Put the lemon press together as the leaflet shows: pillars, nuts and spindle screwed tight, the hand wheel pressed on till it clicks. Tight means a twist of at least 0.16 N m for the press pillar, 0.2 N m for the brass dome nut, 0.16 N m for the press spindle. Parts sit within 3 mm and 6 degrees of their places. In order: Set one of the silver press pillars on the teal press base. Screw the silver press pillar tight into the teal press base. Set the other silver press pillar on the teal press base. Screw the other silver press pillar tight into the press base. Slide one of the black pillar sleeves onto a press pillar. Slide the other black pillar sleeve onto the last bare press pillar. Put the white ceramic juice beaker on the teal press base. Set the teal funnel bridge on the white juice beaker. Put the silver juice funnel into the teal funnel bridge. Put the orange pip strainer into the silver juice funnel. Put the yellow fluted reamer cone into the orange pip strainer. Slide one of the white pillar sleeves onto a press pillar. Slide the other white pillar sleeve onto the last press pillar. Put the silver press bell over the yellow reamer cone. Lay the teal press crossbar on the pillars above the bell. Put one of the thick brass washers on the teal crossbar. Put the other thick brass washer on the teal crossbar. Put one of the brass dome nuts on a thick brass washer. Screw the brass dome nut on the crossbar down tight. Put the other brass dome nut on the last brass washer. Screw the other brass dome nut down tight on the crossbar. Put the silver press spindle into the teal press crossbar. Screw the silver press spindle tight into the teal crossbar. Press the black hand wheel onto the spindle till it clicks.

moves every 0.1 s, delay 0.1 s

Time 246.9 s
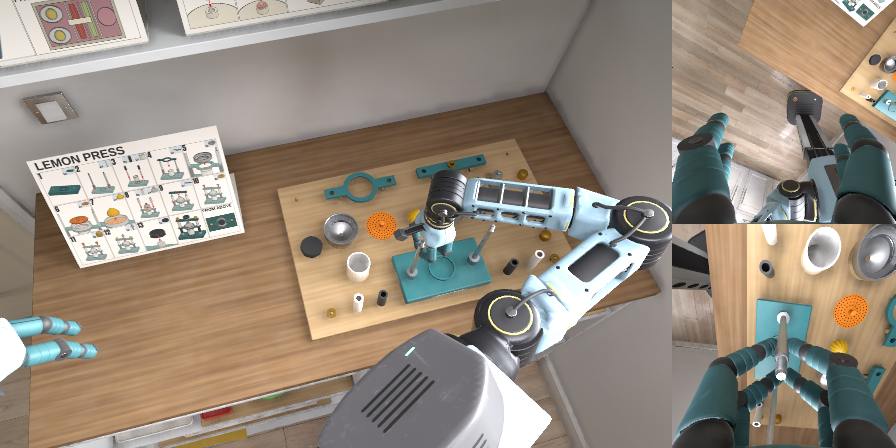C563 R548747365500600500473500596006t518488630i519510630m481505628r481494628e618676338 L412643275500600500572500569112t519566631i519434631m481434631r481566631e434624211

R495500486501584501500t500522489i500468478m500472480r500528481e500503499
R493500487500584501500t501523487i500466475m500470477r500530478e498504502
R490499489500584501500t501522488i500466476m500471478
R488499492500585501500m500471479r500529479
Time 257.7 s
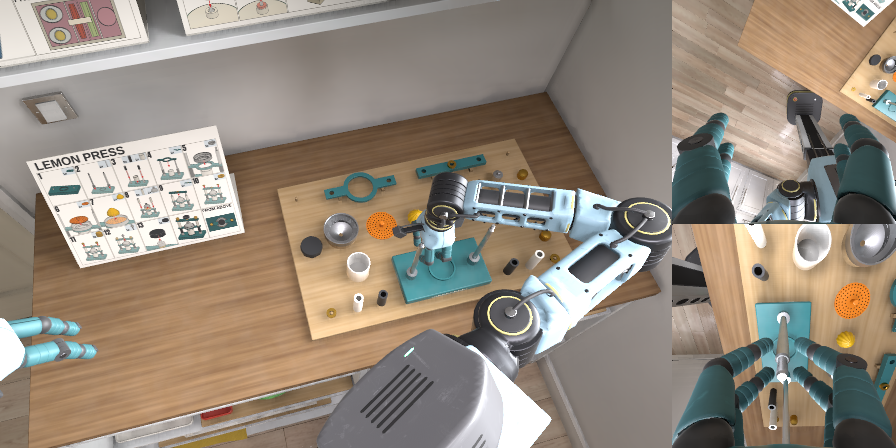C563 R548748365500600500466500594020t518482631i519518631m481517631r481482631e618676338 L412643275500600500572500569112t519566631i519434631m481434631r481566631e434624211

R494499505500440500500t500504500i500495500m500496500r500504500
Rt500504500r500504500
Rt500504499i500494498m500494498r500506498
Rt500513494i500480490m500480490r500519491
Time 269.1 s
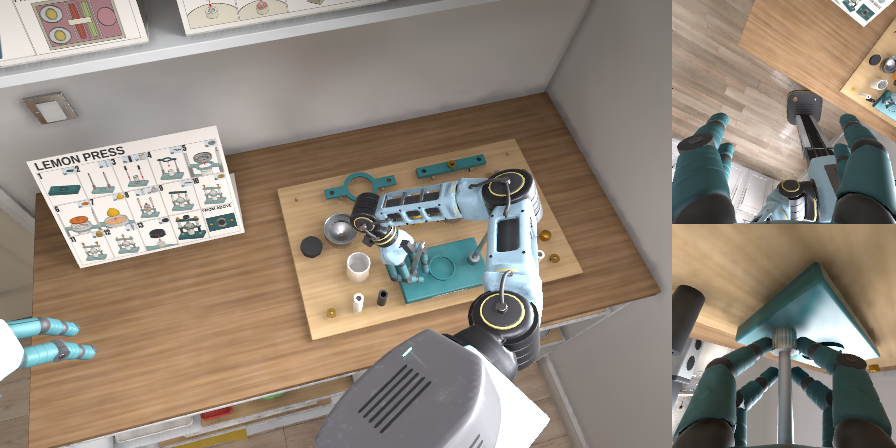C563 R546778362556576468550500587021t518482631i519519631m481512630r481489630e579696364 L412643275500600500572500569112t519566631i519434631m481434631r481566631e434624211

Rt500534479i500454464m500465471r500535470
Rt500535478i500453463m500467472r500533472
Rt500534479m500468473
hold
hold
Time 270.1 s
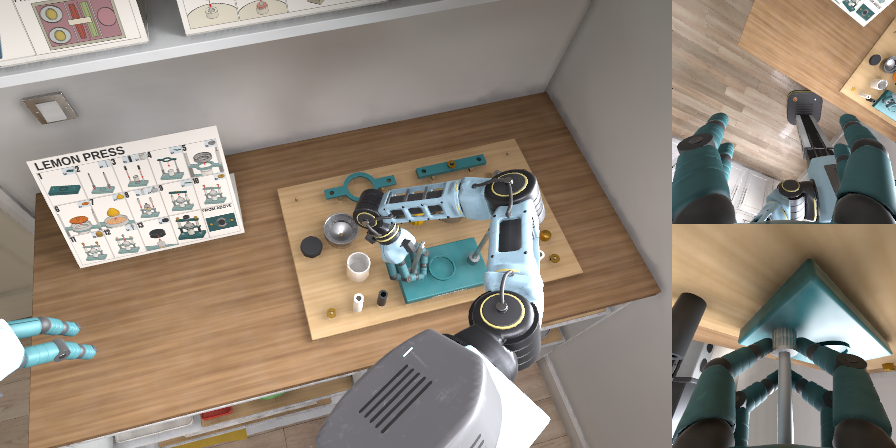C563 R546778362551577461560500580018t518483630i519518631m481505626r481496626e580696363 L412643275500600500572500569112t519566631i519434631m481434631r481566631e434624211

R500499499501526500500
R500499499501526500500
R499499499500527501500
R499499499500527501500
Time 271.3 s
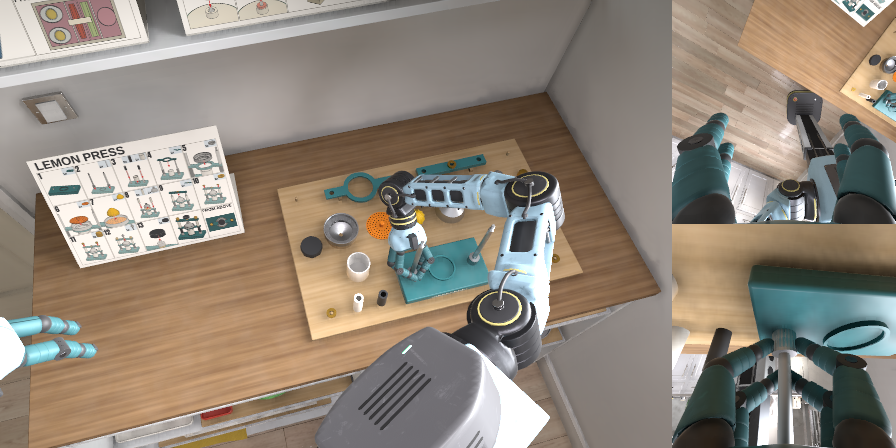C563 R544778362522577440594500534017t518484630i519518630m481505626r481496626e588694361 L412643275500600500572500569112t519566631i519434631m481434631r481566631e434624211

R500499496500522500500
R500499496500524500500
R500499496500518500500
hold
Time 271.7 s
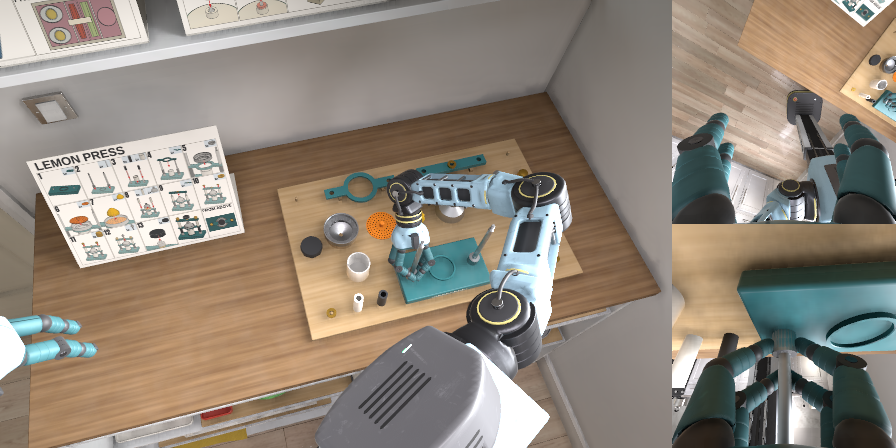C563 R544778362511577437599500517017t518484630i519518630m481505626r481496626e591693360 L412643275500600500572500569112t519566631i519434631m481434631r481566631e434624211

R500499496499506500500
hold
hold
hold
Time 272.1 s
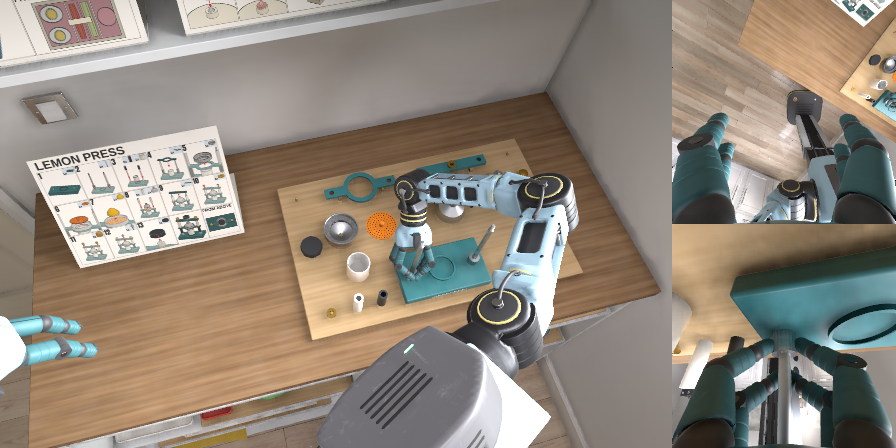C563 R544778362505577437600500508017t518484630i519517630m481505626r481496626e592692359 L412643275500600500572500569112t519566631i519434631m481434631r481566631e434624211

R500499495500505500500
R500499495500509500500
R500499495500513500500
R500499496500514500500t501533481i499453462
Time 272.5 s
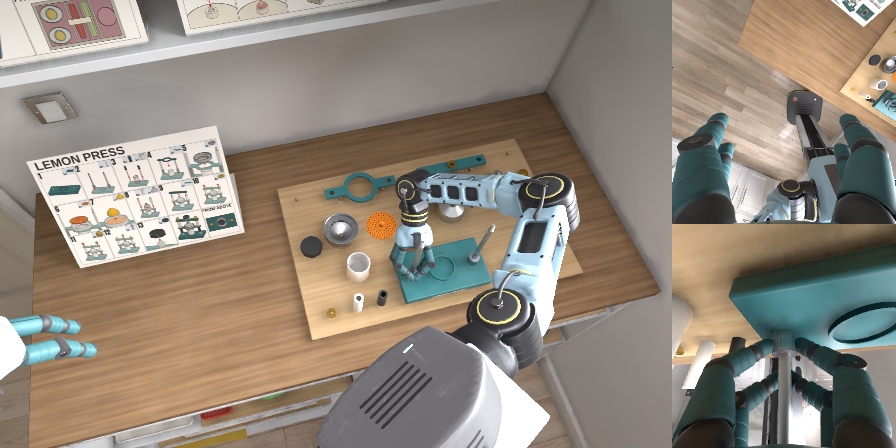C563 R544778362503577436600500504018t518484630i519518630m481505626r481496626e593692359 L412643275500600500572500569112t519566631i519434631m481434631r481566631e434624211

R500499496
hold
hold
R500499497499502500500
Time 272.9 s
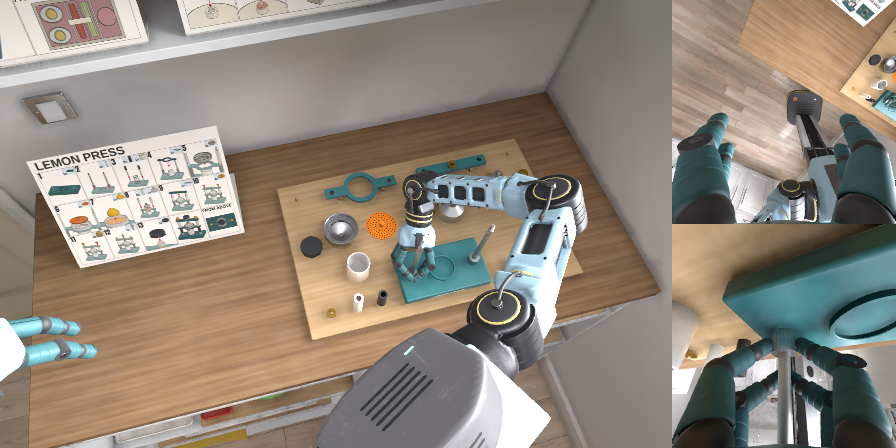C563 R543778361496577437600500493018t518483630i519517630m481505626r481496626e595691358 L412643275500600500572500569112t519566631i519434631m481434631r481566631e434624211

hold
hold
hold
R500499497500500500500t500527486i499461475m500474481r500526481
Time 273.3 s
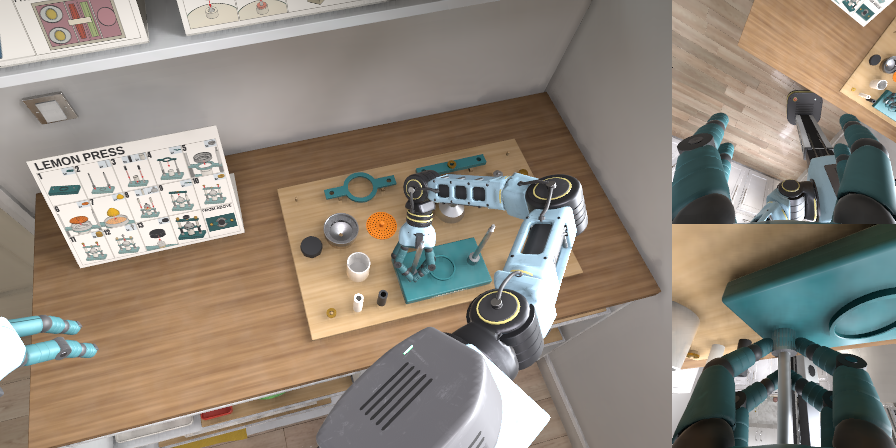C563 R543778361495577436600500492018t518483630i519517630m481505626r481496626e595691357 L412643275500600500572500569112t519566631i519434631m481434631r481566631e434624211

R500499497500499500500t500510497i500485494m500490495r500510495
Rt500499500i500501500m500501500r500499500
R500498498t500497500i500503500m500503500r500497500
R501489506500501500500t500495500i500505500m500504500r500496500
R502479515t500499500i500501500m500505501r500494501
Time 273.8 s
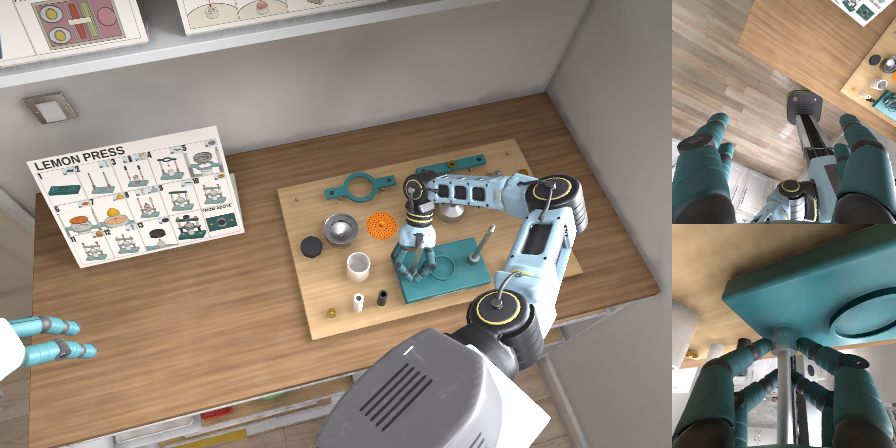C563 R543778361496577436600500493024t518480631i519520631m481508626r481493626e595691358 L412643275500600500572500569112t519566631i519434631m481434631r481566631e434624211

R503470523t500496500i500504500m500510502r500489502
R504468529500501500500m500512503r500488503
R511472535501504500500m500511503r500489503
R519478542503508500500m500508503r500492503
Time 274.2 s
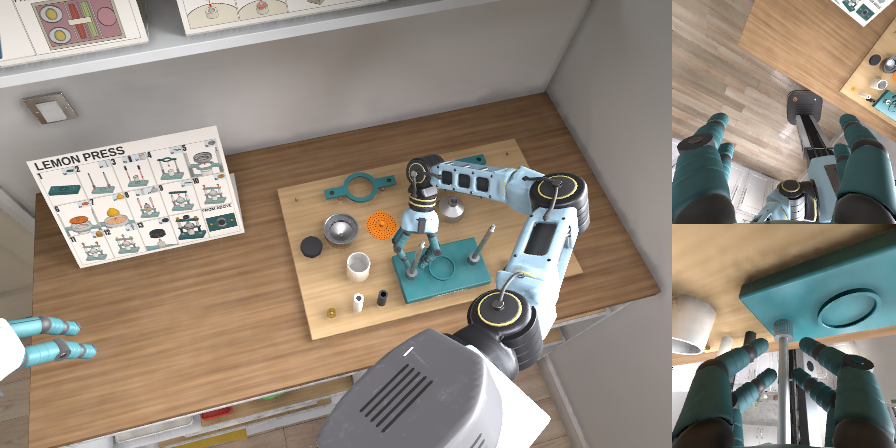C563 R544769368494577436600500491032t518476631i519524631m481518628r481482629e596689357 L412643275500600500572500569112t519566631i519434631m481434631r481566631e434624211

R532482549507517499500m500505502r500495502
R543484554511526497500m500503501r500497501
R554484552514533495500
R563484546515537493500m500502500
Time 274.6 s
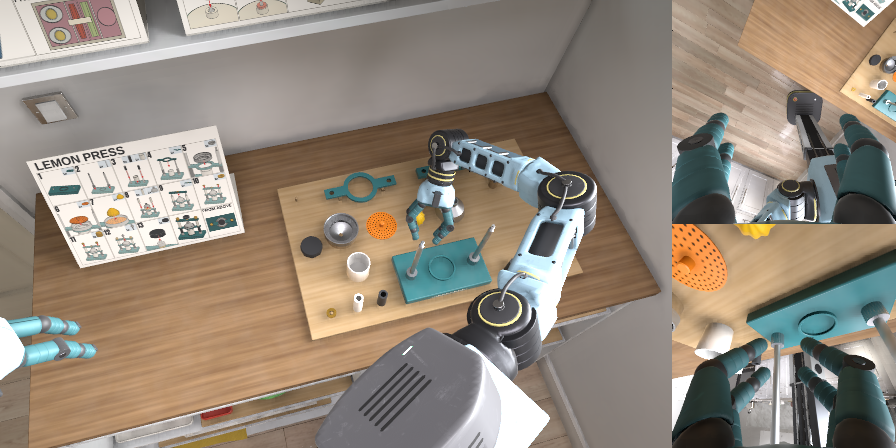C563 R553764384484581444596500473033t518475631i519525631m481524631r481476631e598687357 L412643275500600500572500569112t519566631i519434631m481434631r481566631e434624211

R571485531516539492500r500499500
R575486514515540490500e543470459
R575490491514540489500e546466447
R570494470513540488500e544463437
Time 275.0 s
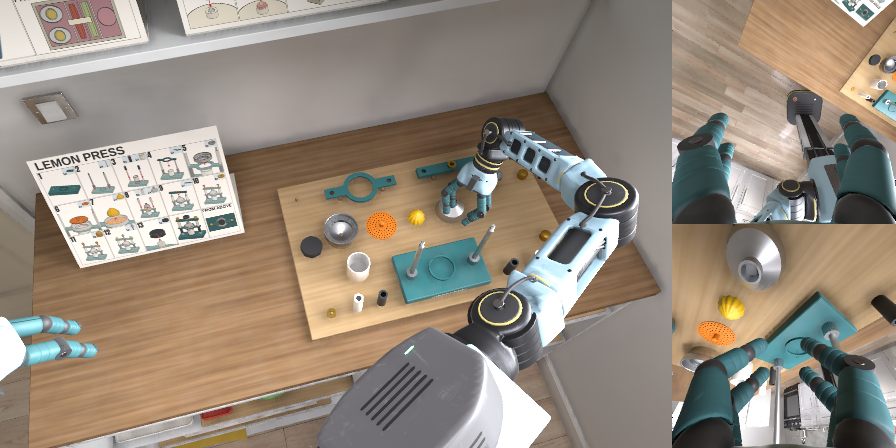C563 R574760395473591467577500437033t518475631i519525631m481525631r481475631e609679348 L412643275500600500572500569112t519566631i519434631m481434631r481566631e434624211

R562500451511540487500e538460430
R554506440509539486500e528459431
R543513436506534487500e517463442
R533519440504527490500e509471456
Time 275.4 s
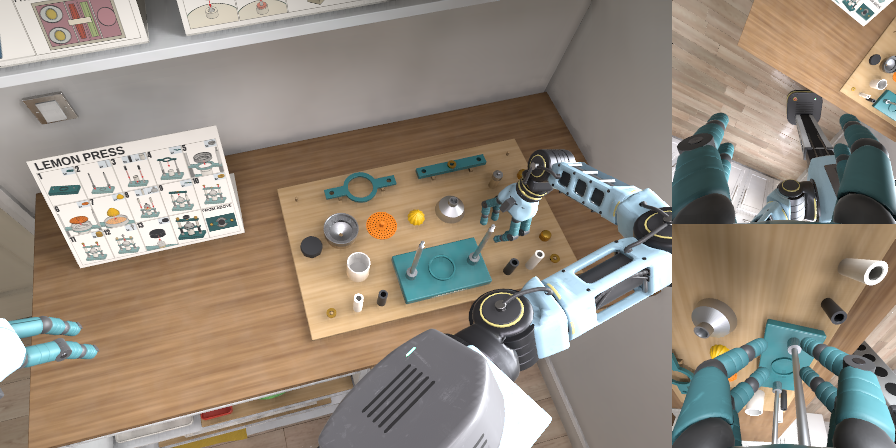C563 R594761382478597489544500410033t518475631i519525631m481525631r481475631e622667328 L412643275500600500572500569112t519566631i519434631m481434631r481566631e434624211

R521525455502518494500
R512527471
R506522486
R502513494500501499500
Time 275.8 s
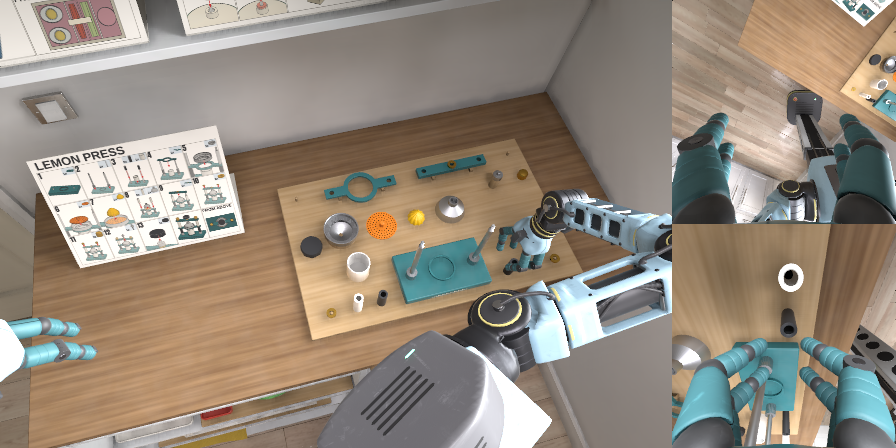C563 R601768369483598496526501403033t518475631i519525631m481525631r481475631e624660318 L412643275500600500572500569112t519566631i519434631m481434631r481566631e434624212

hold
hold
hold
hold
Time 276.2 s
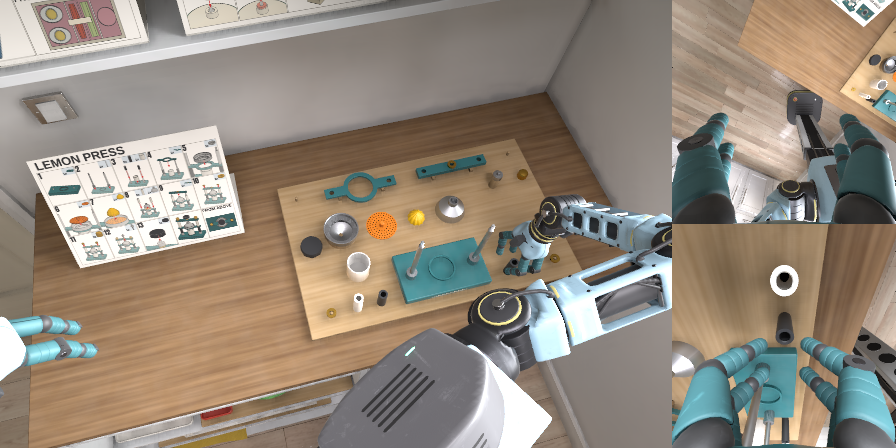C563 R601771368483599496525500403033t518475631i519525631m481525631r481475631e624661319 L412643275500600500572500569112t519566631i519434631m481434631r481566631e434624211

hold
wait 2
R500508498
R499515498499500500500
R499520498
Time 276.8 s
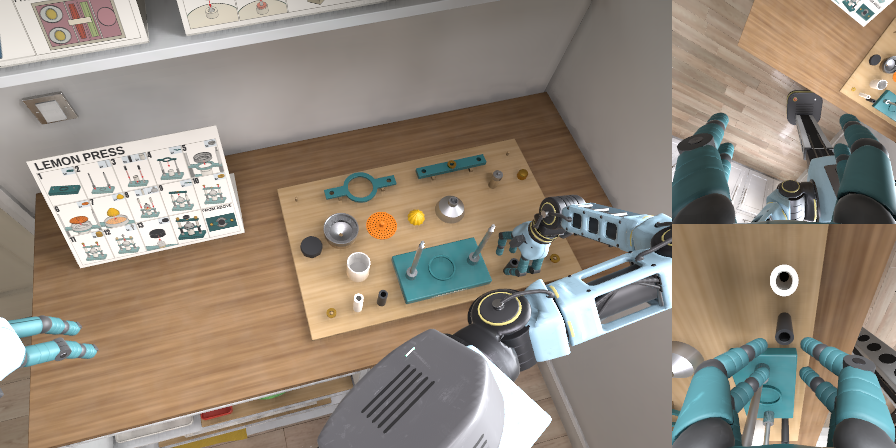C563 R601772368483599496525500403033t518475631i519525631m481525631r481475631e624661319 L412643275500600500572500569112t519566631i519434631m481434631r481566631e434624211

R499519499
R500514499
hold
hold
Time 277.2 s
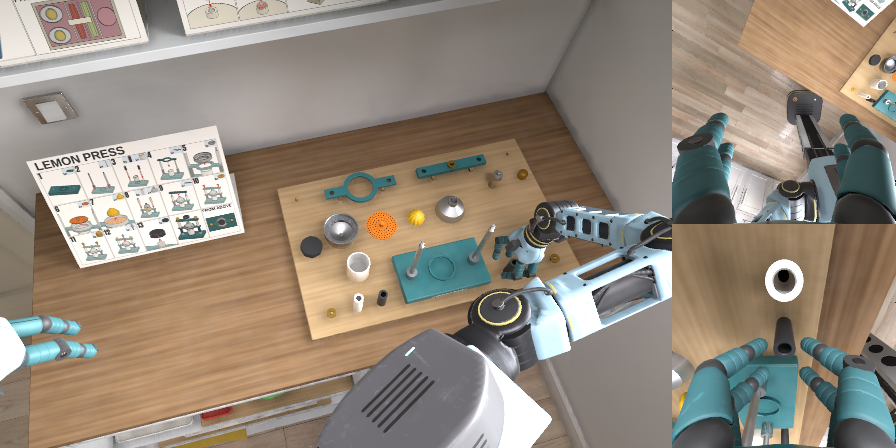C563 R601777368483598495525499403033t518475631i519525631m481525631r481475631e623664323 L412643275500600500572500569112t519566631i519434631m481434631r481566631e434624211

Rt501505500i500495500m500495500r500505500
Rt501501500i500499500m500499500r500502500
Rt500504500i500493499m500493499r500507499
Rt500504500i500496500m500496500r500504500
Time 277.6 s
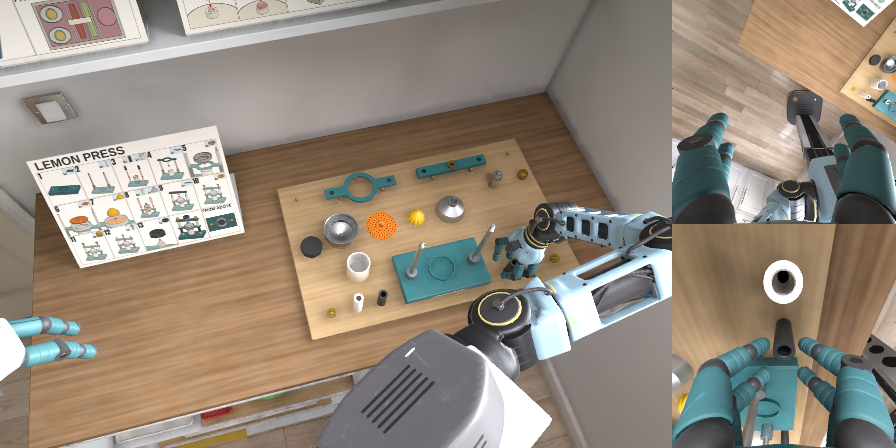C563 R601778368484599495525499403029t519478631i519523631m481523631r481478631e623664324 L412643275500600500572500569112t519566631i519434631m481434631r481566631e434624211

Rr500504500
Rt500504501i500497501m500497501r500504501
Rt500504501i500497501m500496501
Rt500499500i500498500m500498500r500501500
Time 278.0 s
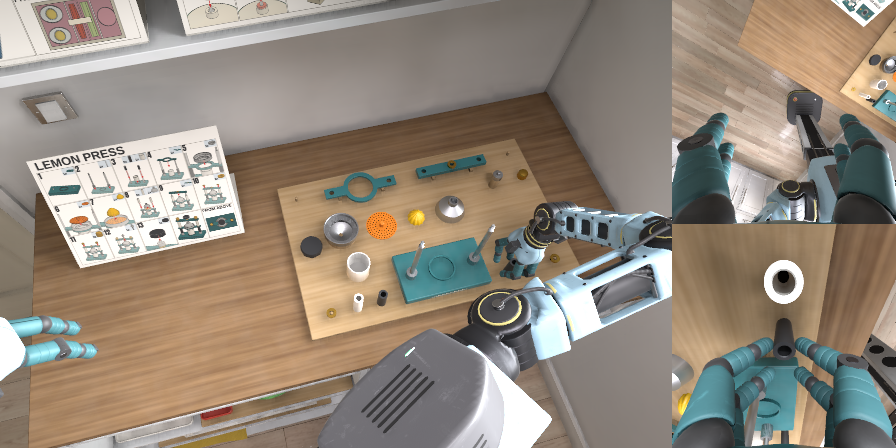C563 R601778368484599495525499403020t519482631i519519631m481519631r481483631e623664324 L412643275500600500572500569112t519566631i519434631m481434631r481566631e434624211

Rt500503498i500494498m500495498r500505498
Rt500507496i500488495m500490495r500511495
Rt500511496i500485494m500486494r500514494
hold
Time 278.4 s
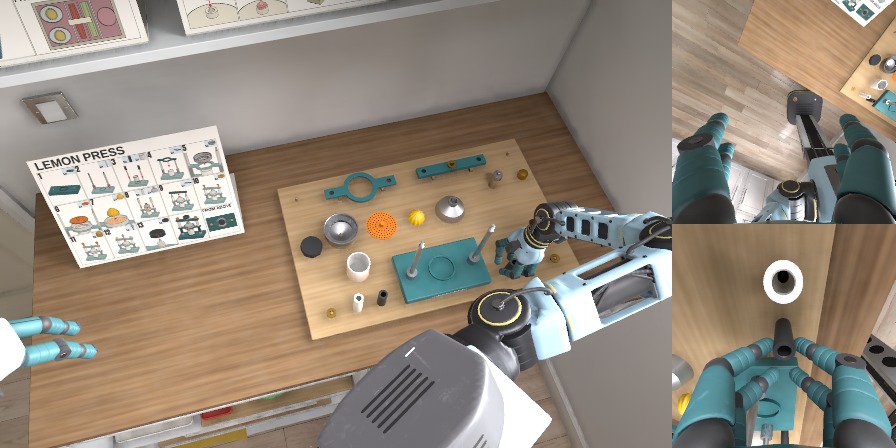C563 R601778368484599495525499403018t519483630i519517631m481511628r481490629e623664324 L412643275500600500572500569112t519566631i519434631m481434631r481566631e434624211

Rt500510497i500485494r500507497
Ri500484494r500505498
hold
hold
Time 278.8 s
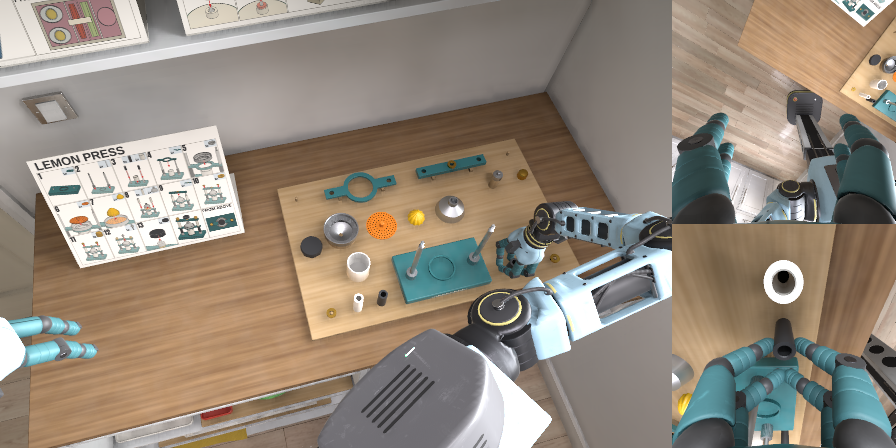C563 R601778368484599495525499403017t519484630i519517631m481507627r481494627e623664324 L412643275500600500572500569112t519566631i519434631m481434631r481566631e434624211

R500489499
R500477498
R500463498e503485478
R499453498e503481471
R497441499
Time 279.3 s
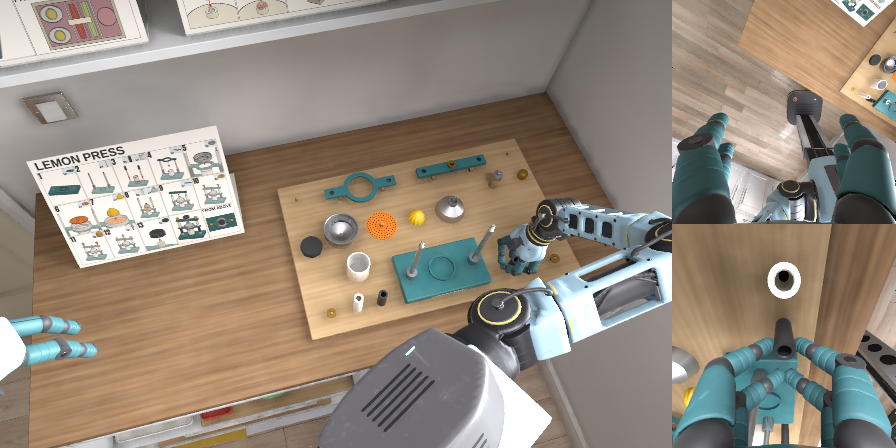C563 R601773368484599495525499403017t519484630i519517631m481507627r481494627e624662321 L412643275500600500572500569112t519566631i519434631m481434631r481566631e434624211

R495431499
R492424500500500501500
R488421500500500501500e496477466
R482421501e495480471
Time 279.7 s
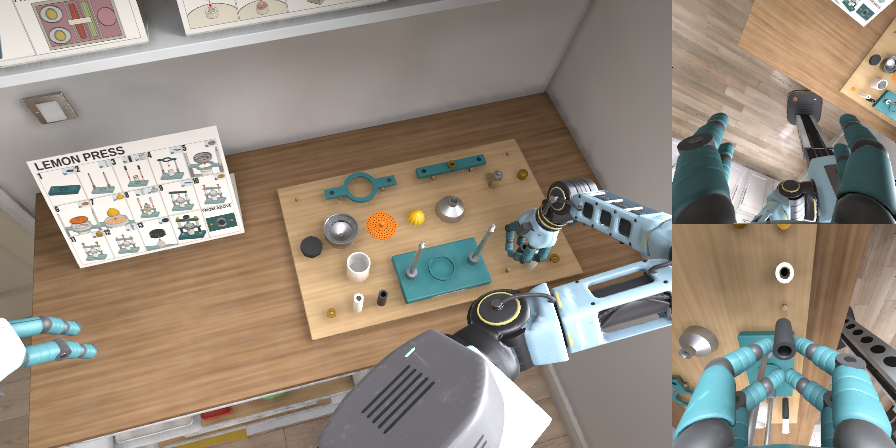C563 R600753368484599496525500403017t519484630i519517631m481507627r481494627e624654310 L412643275500600500572500569112t519566631i519434631m481434631r481566631e434624212

R476422503e494483478
R467428505e495488489
R458436507e499498500
R454453508e502504510
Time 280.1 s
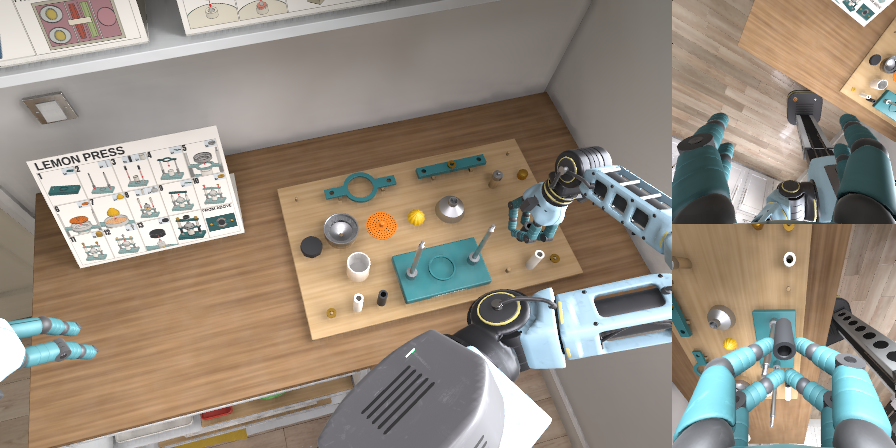C563 R593730369484599496525501403017t519484630i519517631m481507627r481494627e622648303 L412643275500600500572500569112t519566631i519434631m481434631r481566631e434624212

R456472507e502506517
R467492505500500501500
R480506503
R491509501
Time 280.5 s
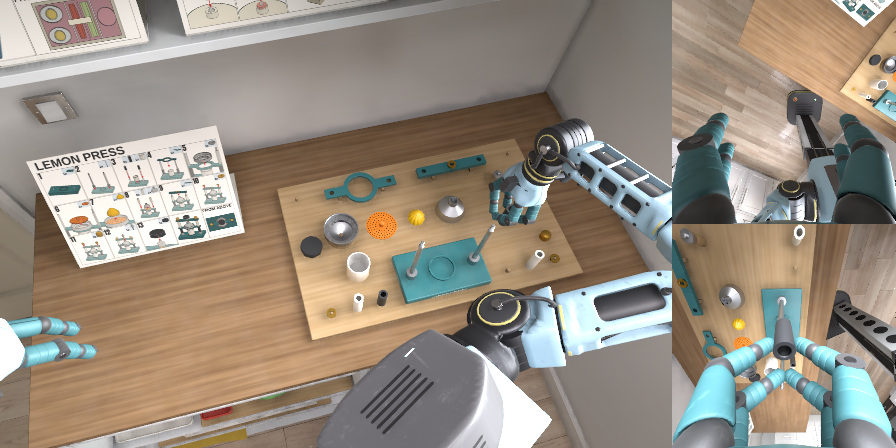C563 R580718372484599496525500403017t519484630i519517631m481507627r481494627e622649306 L412643275500600500572500569112t519566631i519434631m481434631r481566631e434624211

R497507499
hold
hold
hold
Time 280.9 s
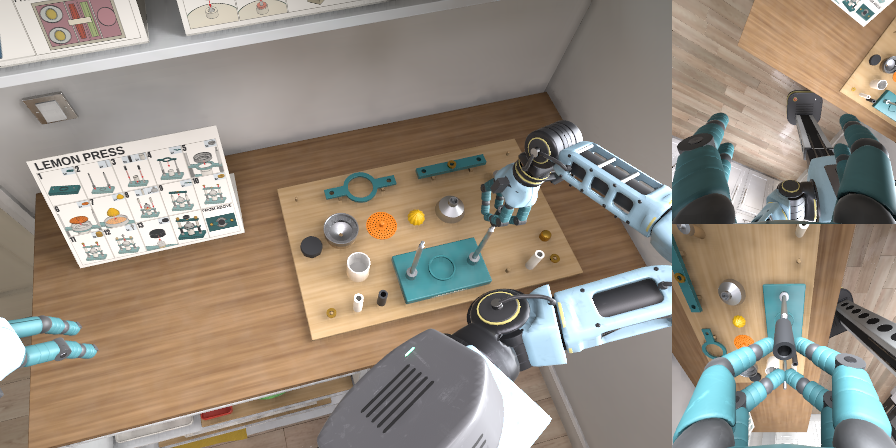C563 R578721372483598496525500403017t519484630i519517631m481507627r481494627e622649308 L412643275500600500572500569112t519566631i519434631m481434631r481566631e434624211

hold
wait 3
R501504499499500500500
R501508499498500500500
R501512499
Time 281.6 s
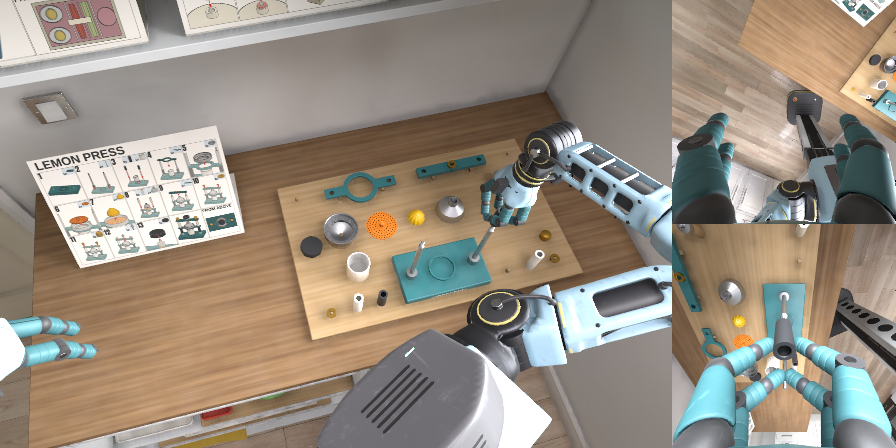C563 R578721372483598496525500403017t519484630i519517631m481507627r481494627e622649309 L412643275500600500572500569112t519566631i519434631m481434631r481566631e434624212

R501514499498500500500
R501519499
R501522499
R501521499499500503500
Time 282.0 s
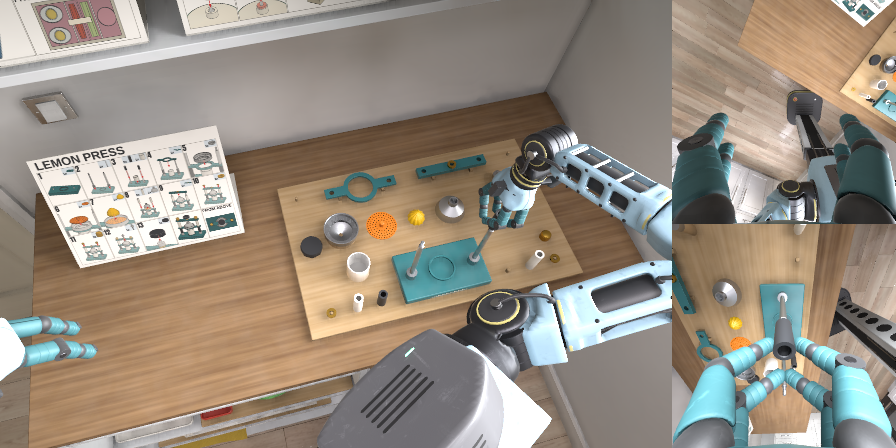C563 R578726372483598494525498403017t519484630i519517631m481507627r481494627e622650311 L412643275500600500572500569112t519566631i519434631m481434631r481566631e434624212

R502518499499500508500
R503520499497500515500
R504523499496500521500
R506528500494500526500
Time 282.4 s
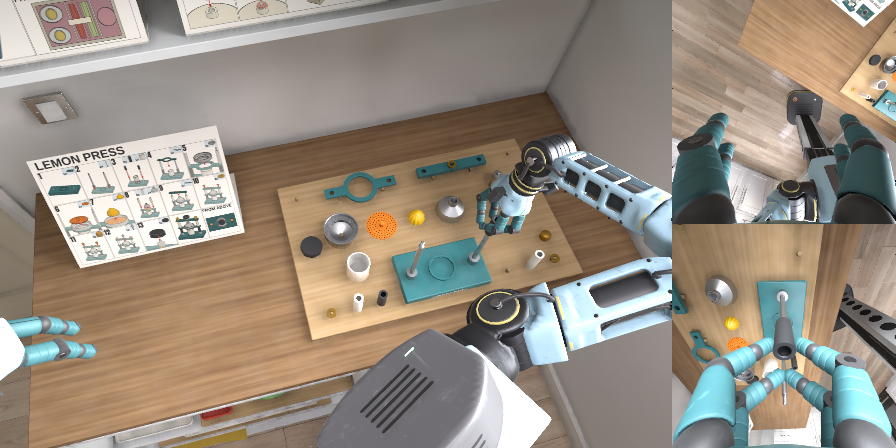C563 R578732373476597492525498403017t519484630i519517631m481507627r481494627e623652312 L412643275500600500572500569112t519566631i519434631m481434631r481566631e434624212

R506531500494500529500
R506531500494500528500
R505530500495500524500
R504533500497500516500
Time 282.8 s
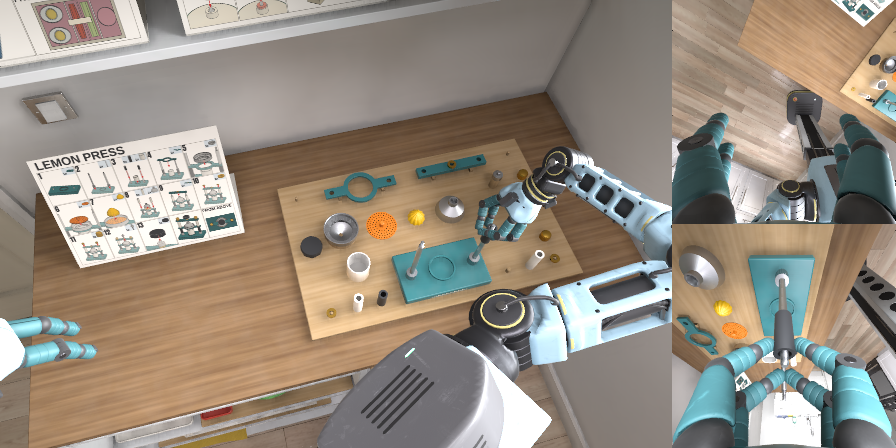C563 R579741373450585485526498403017t519484630i519517631m481507627r481494627e626662314 L412643275500600500572500569112t519566631i519434631m481434631r481566631e434624212

R503538499e500523516
R501544499e498520518
R501547499e497519518
R501541499
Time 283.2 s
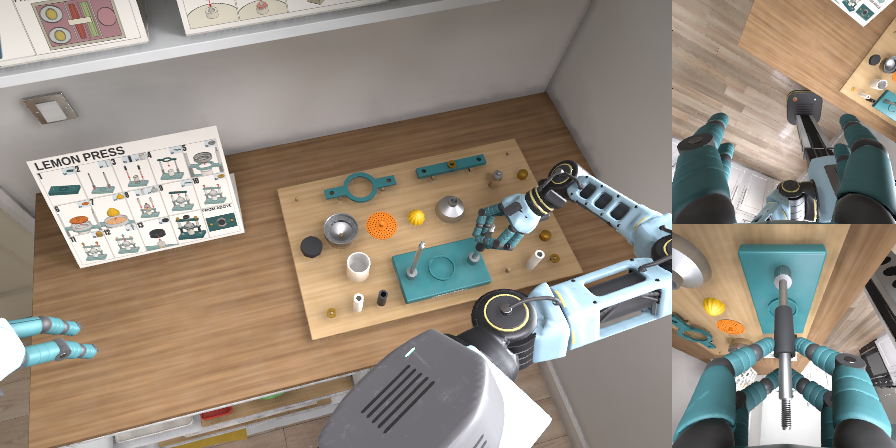C563 R580752373438576482527499404016t519484630i519517631m481507627r481494627e626669319 L412643275500600500572500569112t519566631i519434631m481434631r481566631e434624211

R501531499
R501518498
hold
hold
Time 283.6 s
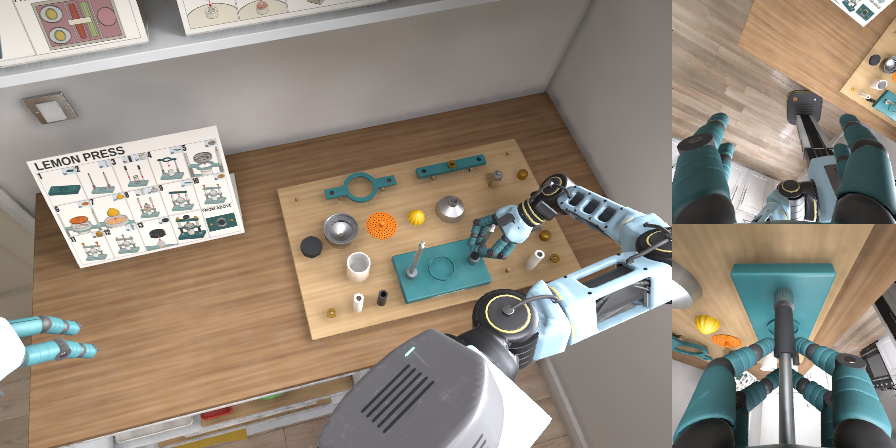C563 R580763373438576482526499404016t519484630i519517631m481507627r481494627e625674324 L412643275500600500572500569112t519566631i519434631m481434631r481566631e434624212

hold
R501500499500500500500
hold
hold
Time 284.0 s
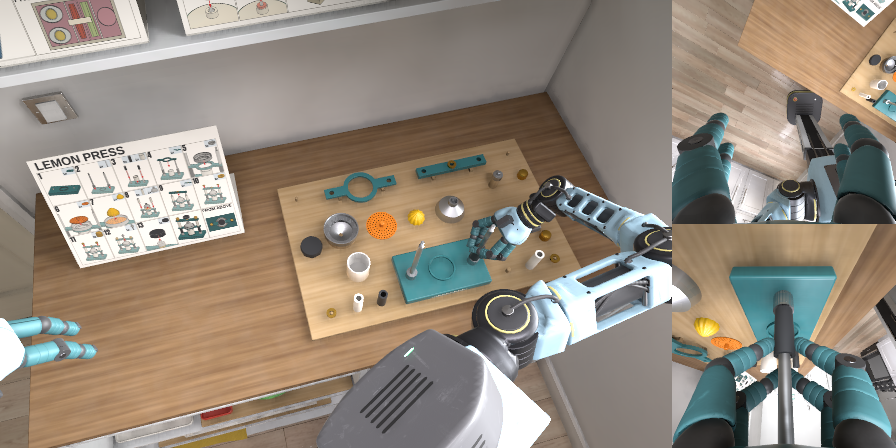C563 R580764373439577482526499404016t519484630i519517631m481507627r481494627e625674324 L412643275500600500572500569112t519566631i519434631m481434631r481566631e434624211

hold
Re502507496
Re504513491
Re506520487
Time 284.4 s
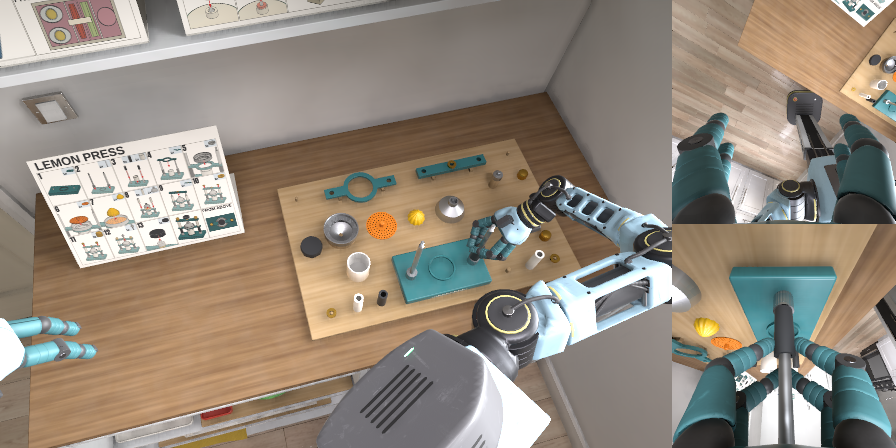C563 R580764373439577482526499404016t519484630i519517631m481507627r481494627e625674324 L412643275500600500572500569112t519566631i519434631m481434631r481566631e434624211

Re505524484 Le500500501
Re504524485
hold
hold
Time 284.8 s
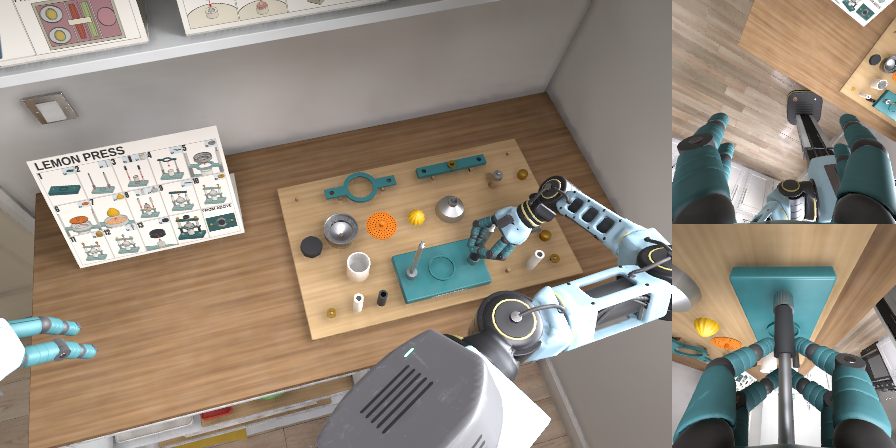C563 R580764373438577482526499404016t519484630i519517631m481507627r481494627e626680319 L412643275500600500572500569112t519566631i519434631m481434631r481566631e434625212

Rt500508497i500483493
hold
hold
Rt500508498i500485494m500496499
R500499499500499500500t500503499i500493497m500498499r500502499
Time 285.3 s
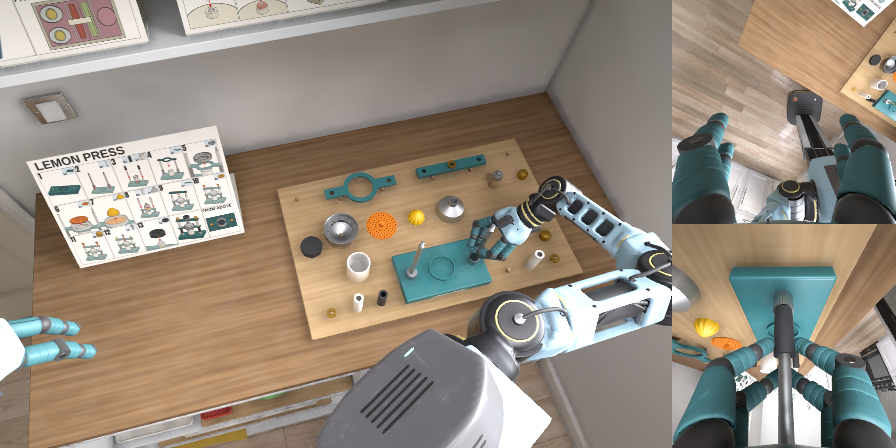C563 R580764373438577482526499404017t519484630i519517631m481507627r481494627e627683318 L412643275500600500572500569112t519566631i519434631m481434631r481566631e434624211

Rt500499500i500501500m500501500r500499500
R501498499t500498500i500503500m500502500r500497500
R508490501500500500500t500496500i500504500m500504500r500495500
R515481503500501500500t500492500i500507500m500511502r500488502
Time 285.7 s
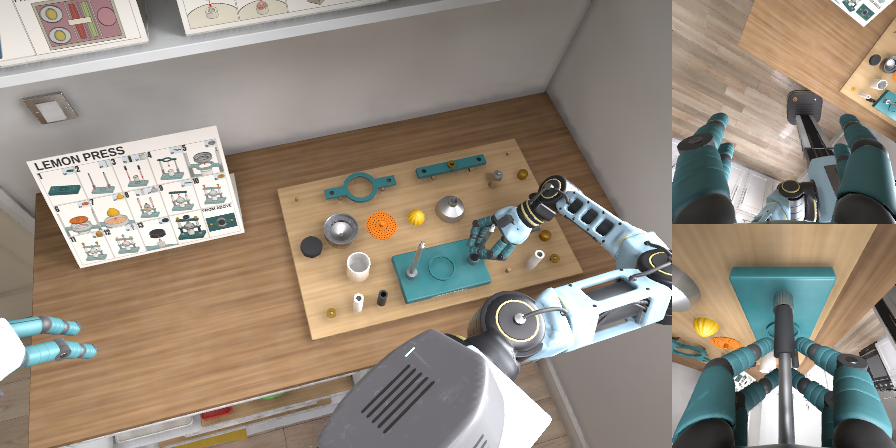C563 R580764373439577482527499404021t519482631i519519631m481508627r481492627e626683318 L412643275500600500572500569112t519566631i519434631m481434631r481566631e434624211

R522472505t500494500m500513503r500486503e503496489
R527465505i500504500m500512503r500488503
R530454506500500499500i500501500m500508502r500492502
R531443506500500498500m500505501r500495501
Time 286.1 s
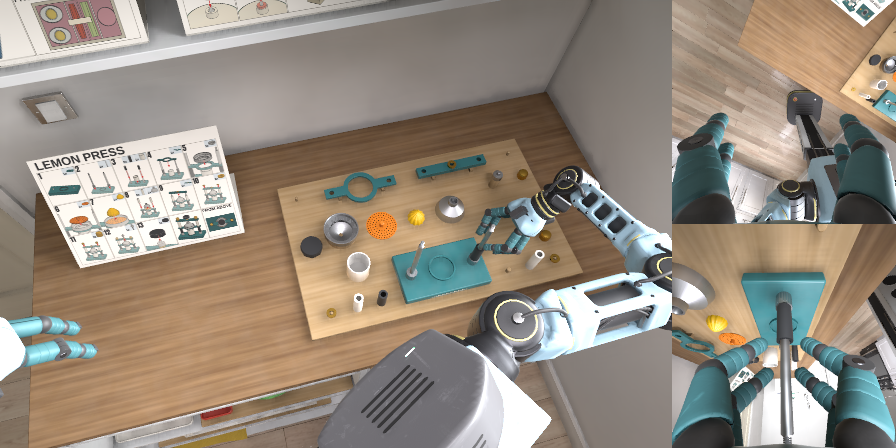C563 R587756375439577482526499403033t519476631i519525631m481521630r481479630e627681316 L412643275500600500572500569112t519566631i519434631m481434631r481566631e434624212

R521431502501500495500m500503501r500497501e503482483
R506424496502500493500e503481478
R483425487502500491500
R462433480503500490500
